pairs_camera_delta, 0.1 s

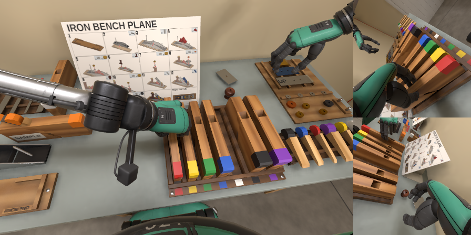R 335 -151 479, -2 55 83, -98 -18 10, 38, tips 15 20 125, 24 74 125, 6 73 125, -10 41 66, -21 39 59. L -12 39 429, -6 27 96, -99 12 -10, 15, tips 15 -32 124, 24 -62 125, 6 -62 126, -10 -43 56, -22 -41 51. Base. Camera 1277, 2 -56 -83

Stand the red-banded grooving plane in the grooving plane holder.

R: position x=+0 y=+0 z=+0 grip=+1 thumb thumb_x=+0 thumb_y=+0 thumb_z=+0 index index_x=+0 index_y=+0 index_z=+0 middle middle_x=+0 middle_y=+0 middle_z=+0 little little_x=-1 little_y=+0 little_z=-1 | L: position x=+0 y=+5 z=+7 rotation rx=+0.1 ry=+0.0 rz=+0.0 grip=-14 thumb thumb_x=+2 thumb_y=-22 thumb_z=-8 index index_x=-2 index_y=+11 index_z=-4 middle middle_x=-1 middle_y=+11 middle_z=-5 ring ring_x=+0 ring_y=+0 ring_z=+0 little little_x=+0 little_y=+0 little_z=+0 | base forward=+0 left=+0 turn_left=+0.0
